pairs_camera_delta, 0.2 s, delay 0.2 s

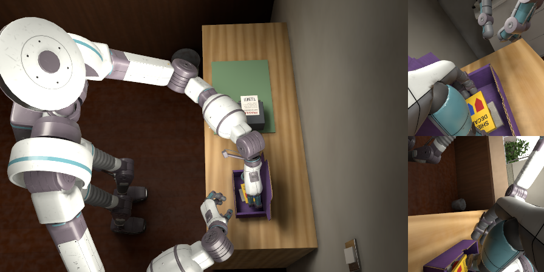R 79 272 1469, 54 -6 84, -62 -71 35, 31, tips 22 33 153, 30 84 155, 6 84 154. L 186 229 1582, 3 42 91, -23 -88 41, 81, tips 22 -8 154, 30 -110 155, 6 -110 154. Base. Camera 2393, -3 -42 -91

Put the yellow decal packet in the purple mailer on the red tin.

R: position x=+0 y=+0 z=+0 grip=-1 thumb thumb_x=+0 thumb_y=-1 thumb_z=+0 index index_x=+0 index_y=+0 index_z=+0 middle middle_x=-1 middle_y=+0 middle_z=+1 | L: position x=-1 y=-7 z=-15 rotation rx=-0.3 ry=-0.1 rz=-0.2 grip=+4 thumb thumb_x=+0 thumb_y=+2 thumb_z=+0 index index_x=+0 index_y=-2 index_z=+0 middle middle_x=+0 middle_y=-3 middle_z=+0 | base forward=+0 left=+0 turn_left=+0.0
